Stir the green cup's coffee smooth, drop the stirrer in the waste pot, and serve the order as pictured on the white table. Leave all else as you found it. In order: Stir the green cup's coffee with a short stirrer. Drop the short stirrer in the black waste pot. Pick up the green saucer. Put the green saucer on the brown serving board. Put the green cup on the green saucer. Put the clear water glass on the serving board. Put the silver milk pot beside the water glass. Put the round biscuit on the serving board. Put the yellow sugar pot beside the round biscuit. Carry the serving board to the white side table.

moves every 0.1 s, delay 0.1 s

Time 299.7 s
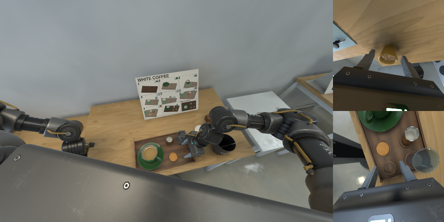C554 R528656300463593497491500600060e614587298 L389674270484591461592500461072e354570298 E511554

R544475514500506503500
R544476514500506502500e542472473
R541478513500505502500
R532483510500504502500
R521489507500503501500
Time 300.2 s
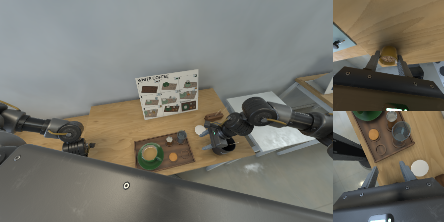C554 R549645306458591500501500600060e634575285 L389674270484591461592500461047e355571298 E511554

R510495504 L499500500500500500493
L499500500500500500504
R500500500 L500498500
L501494500
L503488501500499500500
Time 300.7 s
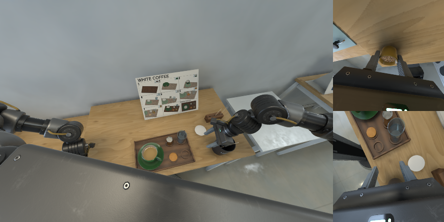C554 R551644307458591501502500600060e636574283 L389673270484591461592500461046e355570298 E511554

L508484503500497500500
L522484507500491500500
L536487512499485500500
L548491517499480500500
L555494520500477500500
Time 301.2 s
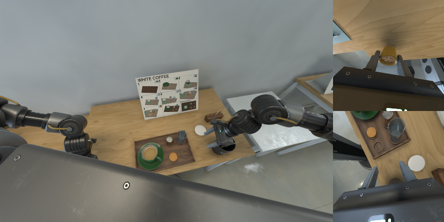C554 R551644307458591501502500600060e636574284 L402667274491591459598500479046e358570304 E511554

L558496520500476500500
L557495519500476500500
L556492520500476500500e525504527
L554488520500477499500e524499525
L553483522500477499500
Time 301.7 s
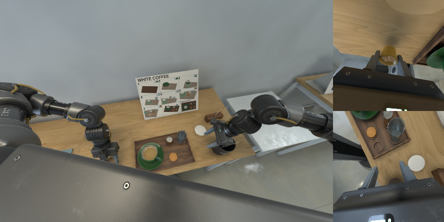C554 R551644307458591501502500600060e636574284 L431663285508591459598500520046e371572319 E511554

L551478522500478500500
L551475522500478500500
L549474521500479500500
L550474522500478499500
L550474523500478499500e527485521
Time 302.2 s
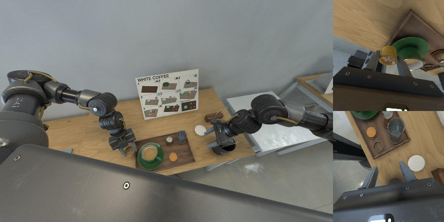C554 R551643307458591501502500600060e636574284 L456651296523591465583500556046e383568330 E511554

L549475522500479499500
L549476521500479500500
L550485516500479500500
L550495510500479500500
L550509501500479500500
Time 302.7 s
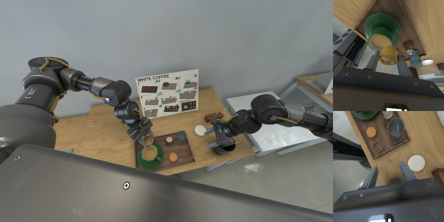C554 R551643307458591501502500600060e636574283 L481642305534591476557500582046e401565340 E511554

L551519495500479499500
L551526491500480499500
L551527490500480500500e557530504
L551527490500480500500e560528499
L550527490501480500500e558529495
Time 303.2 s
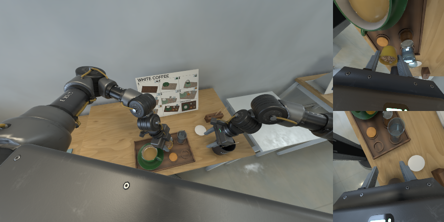C554 R551643307458591501502500600060e636574283 L507654302540591489525501597046e429578343 E511554

L548527489501481500500e556530490
L544524491501482500500e552525487
L534518493500486500500e539518488
L522513496500491500500e525512491
L509507498501496500500e512507495
